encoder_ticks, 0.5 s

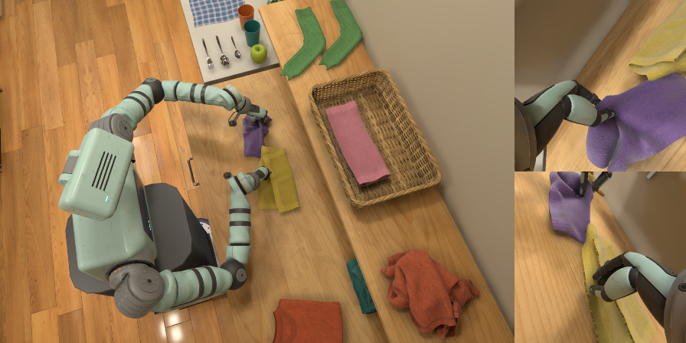R joints 52 12 -58 89 40 -83 71, 475 93 814, 4 4 -100, 88 47 6, 10, tips 13 32 103, 19 55 106, 4 54 106. L joints 29 56 -24 100 66 -69 40, 536 309 852, 4 -2 -100, -98 22 -4, 0, tips 23 -32 104, 19 -45 106, 4 -31 100. Torso joints 248. Base. Camera 358 -400 2130, 8 37 -93, 96 -29 -4
2642,2181,1385,3061,2502,1108,2861,10,13,32,103,19,55,106,4,54,106,2380,2685,1773,3191,2796,1268,2508,0,23,-32,104,19,-45,106,4,-31,100,248,0,0,2048

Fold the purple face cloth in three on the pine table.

2640,2184,1390,3065,2517,1082,2865,7,13,30,104,18,49,105,3,49,105,2379,2674,1766,3213,2771,1247,2544,0,19,-70,79,13,-13,86,5,-26,97,248,0,0,2048
